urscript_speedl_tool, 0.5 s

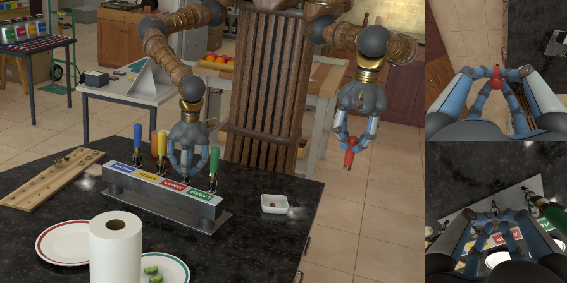R -28 725 1422, 0 100 1, -15 1 -99, 14, tips 0 -17 178, 17 -1 178, 0 17 178, -17 -1 178. L 425 500 1212, 0 100 0, -92 0 -39, 23, tips 0 22 178, 21 1 179, 0 -20 178, -21 0 179. Base. Camera 860, 3 40 92, 100 -8 0

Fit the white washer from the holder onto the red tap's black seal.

speedl(in_tool([0.000, 0.000, 0.008, 0.00, 0.00, 0.00]), a=5) # right
rq_move(255) # right
set_thumb([0.000, -0.003, 0.001]) # right
set_index([0.005, 0.001, 0.003]) # right
set_middle([0.000, 0.005, 0.003]) # right
set_ring([-0.006, 0.000, 0.004]) # right
speedl(in_tool([0.000, 0.000, 0.000, 0.00, 0.00, 0.00]), a=5) # left
rq_move(246) # left
set_thumb([0.000, 0.000, 0.000]) # left
set_index([-0.002, 0.003, -0.002]) # left
set_middle([0.000, 0.000, 0.000]) # left
set_ring([0.000, 0.000, 0.000]) # left
set_base([0.000, 0.000, 0.000])
